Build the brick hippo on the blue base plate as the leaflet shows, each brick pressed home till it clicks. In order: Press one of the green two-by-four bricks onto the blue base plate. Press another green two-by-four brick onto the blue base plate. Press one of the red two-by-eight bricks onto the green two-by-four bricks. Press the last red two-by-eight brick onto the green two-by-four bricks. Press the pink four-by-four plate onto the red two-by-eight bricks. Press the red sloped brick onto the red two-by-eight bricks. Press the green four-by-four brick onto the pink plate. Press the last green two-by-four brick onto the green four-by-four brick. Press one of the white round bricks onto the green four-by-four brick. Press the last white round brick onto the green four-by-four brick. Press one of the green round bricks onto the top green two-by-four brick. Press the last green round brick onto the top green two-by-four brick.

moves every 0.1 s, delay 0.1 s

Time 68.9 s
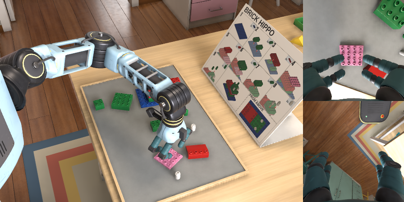C545 R456644259500600500533500594112t519434631i519566631m481566631r481434631e383598257 L513720418499600500567500575035t519526610i519474610m481474610r481526610e461666471

L502520500500500499500
L502516500
L502511500
hold
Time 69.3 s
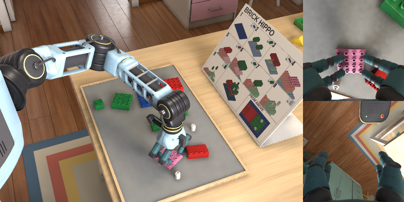C545 R456644259500600500533500594112t519434631i519566631m481566631r481434631e383598257 L514727419500600500567500574035t519526610i519474610m481475610r481526610e461668471

L501506499
hold
Li500498502m500498502
Lm500497502
Lt500496499i500505501m500505501r500496499
hold
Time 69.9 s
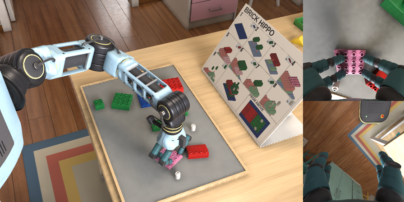C545 R456644259500600500533500594112t519434631i519566631m481566631r481434631e383598257 L514728419500600499567501575033t519526610i519476609m481476609r481526610e461668471

Lt500501500m500502501r500499500
Lt500499499i500501499m500501499
Lt500497498i500503498m500503498r500496498
Lt500496498i500504497m500504498r500494497
Li500504498
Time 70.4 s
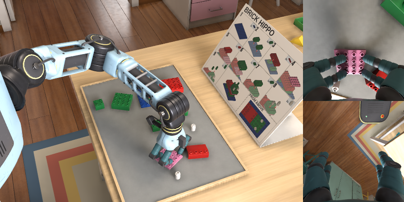C545 R456644259500600500533500594112t519434631i519566631m481566631r481434631e383598257 L514728419500600500567500574030t519525609i519478609m481478608r481525610e461668470

Li500505498
Lt500496498r500494497
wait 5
L501504500502500499500t500497499i500504498m500504499r500495498
L501504500503500498500m500503499r500496498
L501504500503500498500t500498499i500503499m500502500
L502504500m500502500r500497498
